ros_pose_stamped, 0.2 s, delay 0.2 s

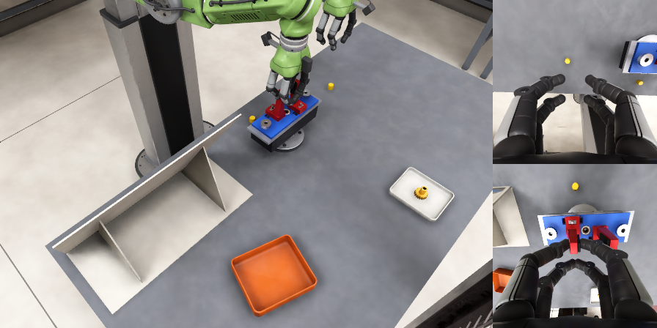R 530 -39 184, 0 0 -100, 2 100 0, 9, tips 18 -12 145, 18 13 146, -18 5 145, -18 -4 145. L 473 224 190, 0 0 -100, 1 -100 0, 29, tips 18 23 147, 18 -23 147, -18 -23 146, -18 23 147. Base. Camera 948 -607 828, -42 43 -80, 71 70 1
right_pose: {position: {x: 0.5298, y: -0.0385, z: 0.1843}, orientation: {x: 0.009, y: 1.000, z: 0.000, w: 0.002}}
right_gripper: {position: 0.0093}
right_thumb: {thumb_x: 0.0185, thumb_y: -0.0124, thumb_z: 0.1454}
right_index: {index_x: 0.0184, index_y: 0.0129, index_z: 0.1461}
right_middle: {middle_x: -0.0184, middle_y: 0.0046, middle_z: 0.1452}
right_ring: {ring_x: -0.0184, ring_y: -0.0042, ring_z: 0.1451}
left_pose: {position: {x: 0.4729, y: 0.2238, z: 0.1904}, orientation: {x: -1.000, y: -0.003, z: 0.001, w: 0.001}}
left_gripper: {position: 0.0294}
left_thumb: {thumb_x: 0.0184, thumb_y: 0.0228, thumb_z: 0.1469}
left_index: {index_x: 0.0184, index_y: -0.0226, index_z: 0.1468}
left_middle: {middle_x: -0.0184, middle_y: -0.0229, middle_z: 0.1465}
left_ring: {ring_x: -0.0184, ring_y: 0.0229, ring_z: 0.1467}
base: {forward: 0.0000, left: 0.0000, turn_left: 0.000}

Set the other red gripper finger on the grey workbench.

right_pose: {position: {x: 0.5306, y: -0.0384, z: 0.2093}, orientation: {x: 0.009, y: 1.000, z: 0.000, w: 0.002}}
right_gripper: {position: 0.0000}
right_thumb: {thumb_x: 0.0185, thumb_y: 0.0209, thumb_z: 0.1234}
right_index: {index_x: 0.0184, index_y: -0.0336, index_z: 0.1100}
right_middle: {middle_x: -0.0184, middle_y: -0.0381, middle_z: 0.1077}
right_ring: {ring_x: -0.0184, ring_y: 0.0382, ring_z: 0.1073}
left_pose: {position: {x: 0.4853, y: 0.2001, z: 0.1970}, orientation: {x: -1.000, y: -0.003, z: 0.001, w: 0.001}}
left_thumb: {thumb_x: 0.0184, thumb_y: 0.0223, thumb_z: 0.1471}
left_index: {index_x: 0.0184, index_y: -0.0231, index_z: 0.1467}
left_middle: {middle_x: -0.0184, middle_y: -0.0230, middle_z: 0.1464}
left_ring: {ring_x: -0.0184, ring_y: 0.0229, ring_z: 0.1466}
base: {forward: 0.0001, left: -0.0001, turn_left: 0.000}
